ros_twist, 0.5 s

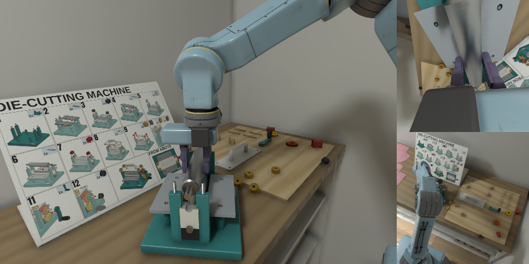R 496 153 125, 0 0 -100, 82 57 0, 31. Base. Camera 227 464 336, 64 -70 -32, -75 -66 -3

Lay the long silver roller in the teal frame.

twist: {linear: {x: -0.001, y: 0.001, z: -0.022}, angular: {x: 0.00, y: 0.00, z: 0.00}}
gripper: {position: 0.023}
cmd_vel: {linear: {x: 0.000, y: 0.000}, angular: {z: 0.000}}
